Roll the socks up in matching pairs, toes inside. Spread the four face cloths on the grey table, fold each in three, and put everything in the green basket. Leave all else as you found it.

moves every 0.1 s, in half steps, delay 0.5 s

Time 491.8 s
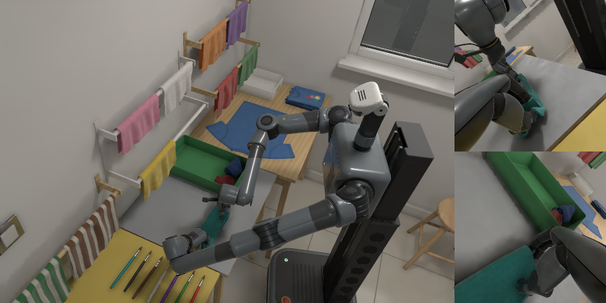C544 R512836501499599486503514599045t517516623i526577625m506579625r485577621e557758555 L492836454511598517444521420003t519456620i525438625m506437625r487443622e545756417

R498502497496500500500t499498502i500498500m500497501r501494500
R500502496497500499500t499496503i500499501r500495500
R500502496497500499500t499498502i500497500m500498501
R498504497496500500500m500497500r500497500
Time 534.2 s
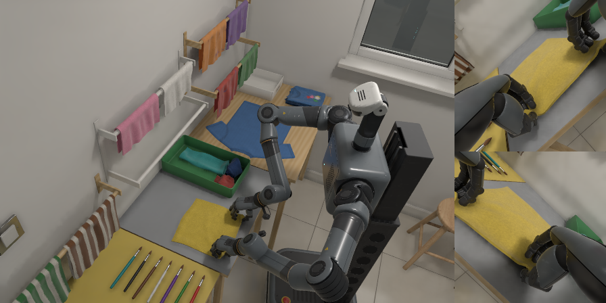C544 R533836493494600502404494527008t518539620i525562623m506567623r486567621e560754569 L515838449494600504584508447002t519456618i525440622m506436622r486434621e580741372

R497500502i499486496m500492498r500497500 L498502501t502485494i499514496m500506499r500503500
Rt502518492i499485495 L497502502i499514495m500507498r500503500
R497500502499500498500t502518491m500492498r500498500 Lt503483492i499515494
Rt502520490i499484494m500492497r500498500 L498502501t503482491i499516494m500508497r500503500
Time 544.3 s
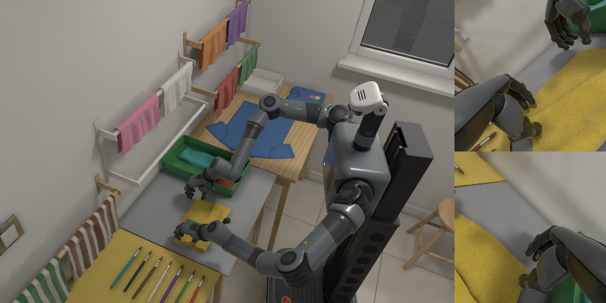C544 R485829514507600498404507527035t517521623i526573624m506573624r485573621e560745574 L480835465482598511583521448035t517478624i526427625m506427625r485427621e563756387

hold
hold
L499504503494500490500t499502500
L498508504486500480500r500499500e451436535
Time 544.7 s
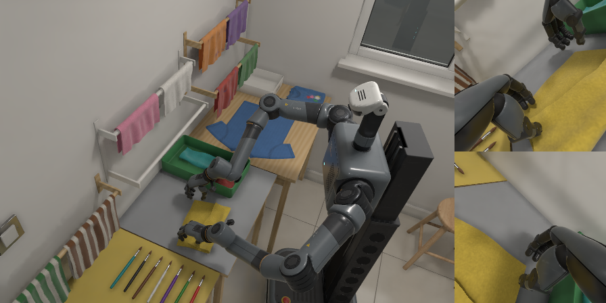C544 R485829514507600498404507527035t516521623i526573624m506573624r485573621e560745574 L482835464482598511583521448036t517479624i526427625m506427625r485427621e565755385

L496508505484500477500t500503500e449428543
L495508503483500475500t500503500i500499500m500499500e453436550
L497506502483500475500t500503500
L497504499485498479500t501506501i500497500m500497500r500498500
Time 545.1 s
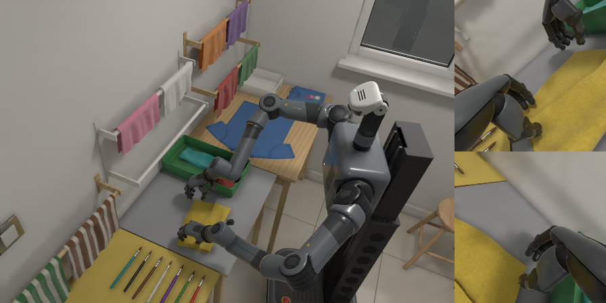C544 R485828513507600498404507527035t517521623i526573624m506573624r485573621e560745574 L482835464488599509584515447036t516479623i526427625m506427625r485427621e563753386

L497502499490498487500t501507501i500497500m500496500r500497500
Li500496500m500496500
L497502499500500500500t500507500i501493500m500493500r500495500
R499500498 Lt500501500i501494500r500497500
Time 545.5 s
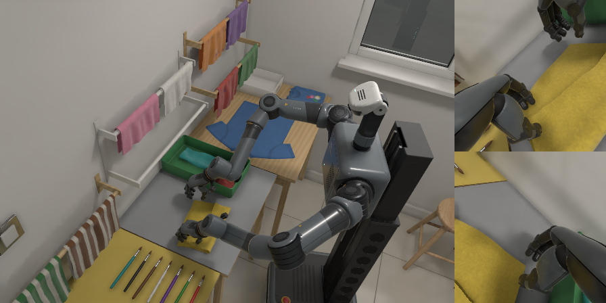C544 R485828514507600498404507527035t516521623i526573624m506573624r485573621e560745574 L482836465504600498584496447037t516480623i526426625m506426625r485426621e552738397

L498504501501498502500t500503500i501490500m500490501r499494500
L498504504t500500499r500497500
L497502502503500501500t500505500i501489500m500489501r499494500
Lt500502500i501493500m500493500r500498500
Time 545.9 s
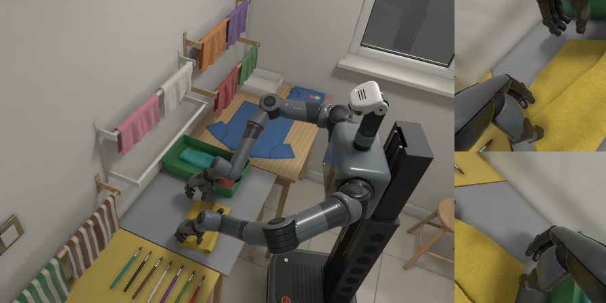C544 R485828514507600498404507527035t517521623i526573624m506573624r485573621e560745574 L482836464509599494584489447047t517487624i526423625m506423624r485423621e550735402

L498504501501500502500t500506500i501490499m500490499r499494500
Lt500503500i501494500m500493500r500496500
Lt500506500i501491499m500491500r499493500
Li501495500m500494500r500496500
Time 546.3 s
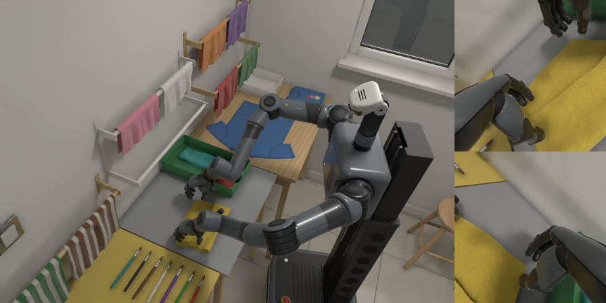C544 R485828514507600498404507527035t517521623i526573624m506573624r485573621e560745574 L481836464508600495585491448058t517489624i527415625m506415625r484417621e550735401

L498504501t500506500i501493499m500492500r500495500
Lt500505500r500496500
L498504501503500501500t500506500i501494499m500493500r500495500
Lm500495500
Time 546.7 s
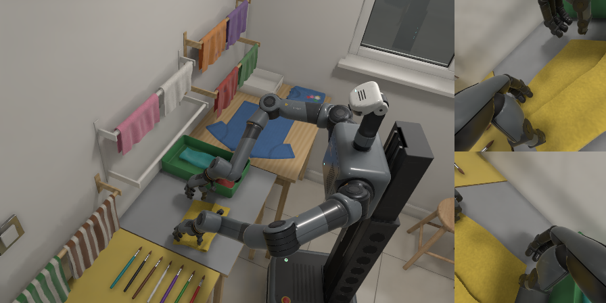C544 R485828514507600498404507527035t516521623i526573624m506573624r485573621e560745574 L481836464507600495585492447073t517495624i528405624m506405624r484410621e550736401

Li500498500m500497500
Li500501501
Lt500498501i499506502m500501501r500503500
Lt500493501i499509502m500504501
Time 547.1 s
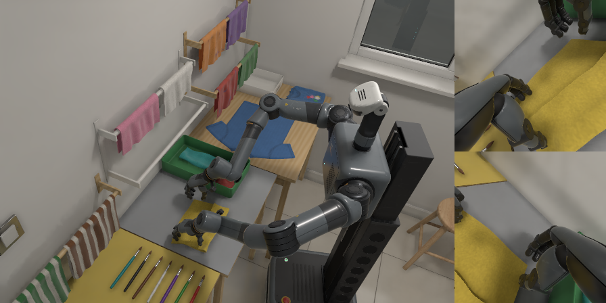C544 R485828514507600498404507527035t516521623i526573624m506573624r485573621e560745574 L480836465506600496585493447086t517501624i529399623m506400624r483405621e550736400

Lt501487501i499512502m500505501
L500504500501500502500t501481500i499513501m500507500
L502506499502500503500
Lt500495500i500503500m500502500r500499500
Lt500511500i501494500m500498501r500497500
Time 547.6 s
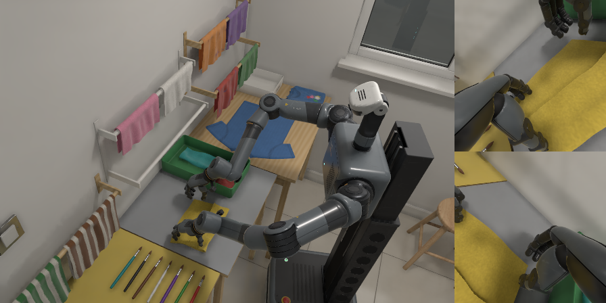C544 R485828514507600498404507527035t516521623i526573624m506573624r485573621e560745574 L480836465506600496585493447084t517501625i528402625m506400624r483406621e551737400

L503506501t499519499i501490499m500496500r500495500
Lt500520498i501490499m500496500
Lt500515498i501492499m500496500
Lt500512498i501493499m500495500r500497500
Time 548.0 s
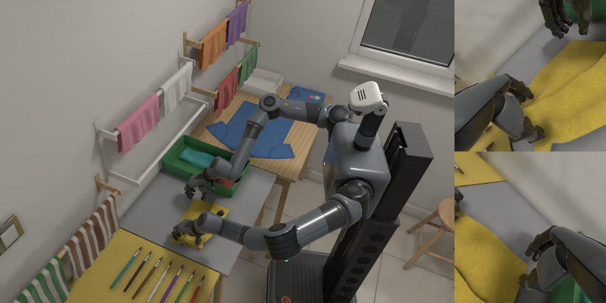C544 R485828514507600498404507527035t517521623i526573624m506573624r485573621e560745574 L480836465504600497585495447060t517485625i527412626m506406624r483406621e551738399

Lt500509498i501494499m500495500
L503504501t500507498i501494499m500494500r500496500
L504504500i500495499m500494500
L503502498t500499500i500496498m500492500r500496499
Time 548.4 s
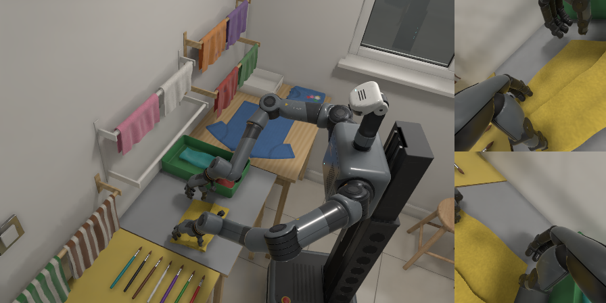C544 R485828514507600498404507527035t516521623i526573624m506573624r485573621e560745574 L480836464504600497585495447086t517505624i528402625m506402624r483402621e551738399

L503502498t500497501
L503502498t500495502i500501501m500503501r500502500
Lt500490503i499508503m500510500r501509500
Lt500492502i499508503
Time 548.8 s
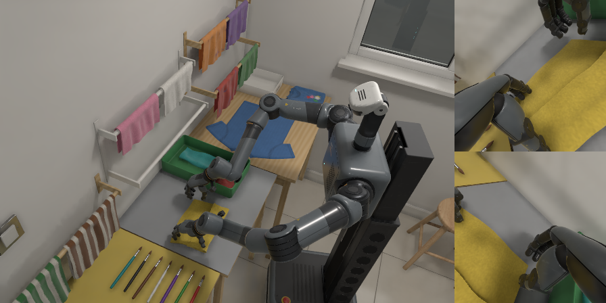C544 R485828514507600498404507527035t516521623i526573624m506573624r485573621e560745574 L481836464504600497585495447096t517514621i529395624m506397624r483398622e552738398

hold
Lt500499500r500502500
L502504499m500503500r500502500
L502502499r500502500
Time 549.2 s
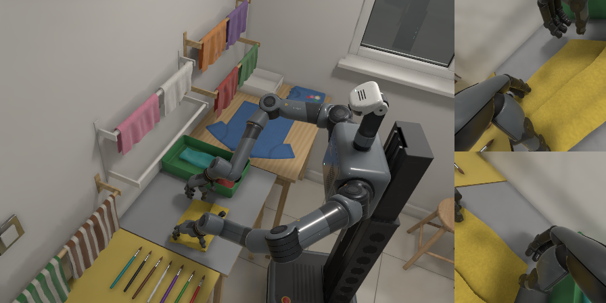C544 R485828514507600498404507527035t516521623i526573624m506573624r485573621e560745574 L481836464504600497585495447094t517508624i529397624m506398624r483402621e552738398

L502490499t500501500i500501500m500500501r500499500
L500478500m500498501r500495500
L499476503i500501499m500497500
L499482503t500498500m500503500r500503500
R500500500 L497490502t500496500i500503500
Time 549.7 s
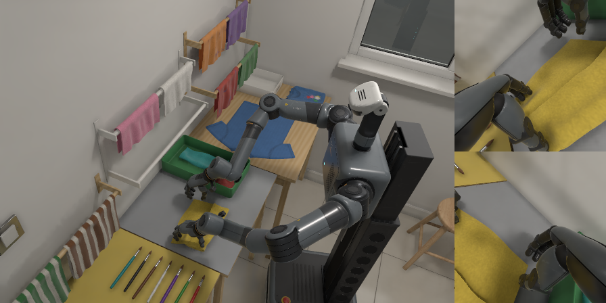C544 R485828514507600498404507527035t516521623i526573624m506573624r485573621e560745574 L481836464504600497585495447087t517505624i528400625m506403624r483406621e552738398

R497502499 L489496504t500494500i499506500m500507500r501507500
R495504496 L480500509499500498500t500490500i499512500m500510500r500505500e486488524
R494504497 L473500513t500490500i499511500m500507500r501507500
R491504496 L465500516t500491500i499511500m500509500r501511500
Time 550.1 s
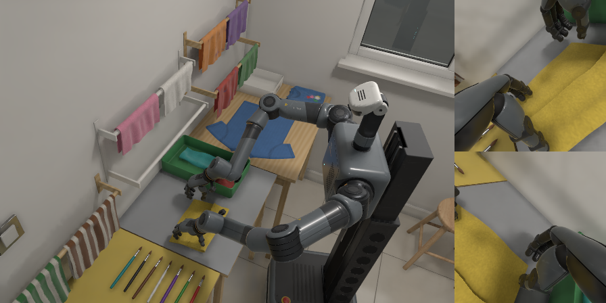C544 R485829514507600498404507527035t517521623i526573624m506573624r485573621e560745574 L482833464504600497585495447088t517506624i528402625m506401625r483402621e553735397

R490506494 L460500519499500498500t500491500i499511500m500506500r501512500
R492508493 L453502523t500491500i499511500m500511500r501512500
R492508493 L452502521t500492500i500505500m500511500r500505500
R494506497 L471502514t500492500i500505500m500505500r500505500
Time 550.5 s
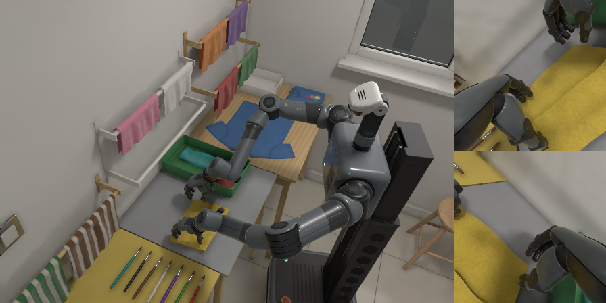C544 R484829513507600498404507527035t517521623i526573624m506573624r485573621e560746573 L477832466505600497585494447067t517496624i527412625m506412625r484411621e550733402

Lt500502500i500502500
L500498500t500493499i499508499m500503499
Lt500498500i500501500m500503500
Lt500492498i500504499m500502499
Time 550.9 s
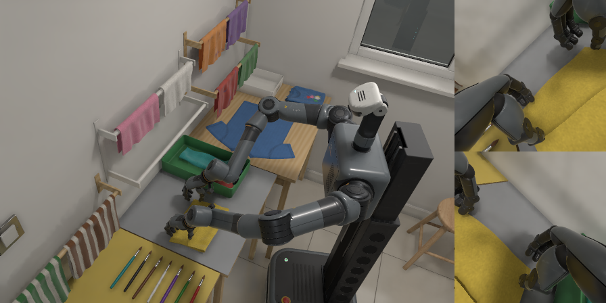C544 R482830512507600498404507527035t517521623i526573624m506573624r485573621e559748570 L469832469506600497585493447048t517487624i526424625m506420625r485424621e545734412

Lt500499500i500497500m500501500
R500500500 Li500498500
R499504498501500502500t500499500 L499506498m500500501r500499500
R500514496 L497514499501502502500t500501500
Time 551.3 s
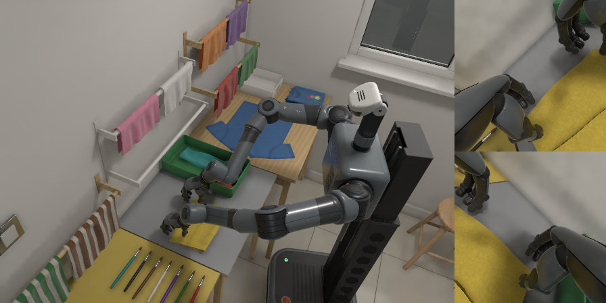C544 R481831512507600498404507527035t517521623i526573624m506573624r485573621e559748570 L467832471506600496585493447038t517482624i526429625m506425624r485427621e544734413

R500522496501500502500i500501500m500501500r500501500 L496520500t500501500i500499500m500499500
R499522498502500503500 L495520499501500502500
R499516498500500504500 L496516498502498503500t500501500i500499500
R499510498500500504500 L499512498m500499500
